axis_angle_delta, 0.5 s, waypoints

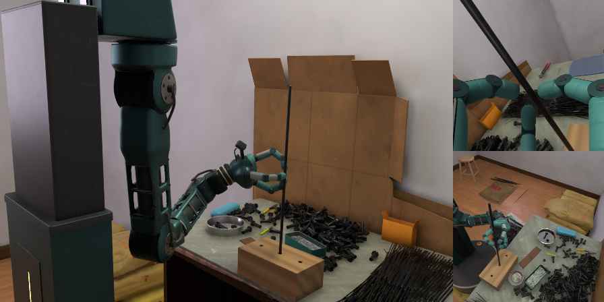R 480 -63 1023, 50 -87 0, -45 -26 -85, 25, tips 0 -20 136, 18 10 137, -19 11 136. Camera -410 -768 1303, 67 71 -19, 73 -68 2

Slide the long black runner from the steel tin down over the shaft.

position: 0.0 0.0 0.0; gripper: 10.5; thumb: 0.0 -4.6 1.7; index: 4.2 2.4 1.8; middle: -4.1 2.4 1.8
